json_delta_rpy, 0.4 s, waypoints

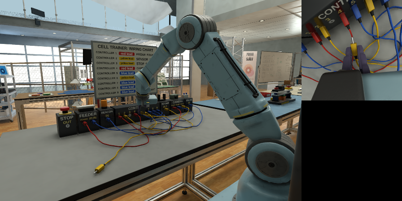R 642 59 89, 43 -12 -90, -27 -96 0, 12. Base. Camera -112 507 293, 81 -56 -17, -57 -82 -1

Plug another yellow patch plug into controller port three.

{"arm": {"position": {"x": 30.1, "y": 24.4, "z": -23.8}, "rotation": {"roll": 0.2, "pitch": -0.3, "yaw": 14.3}, "grip": 0.00}}
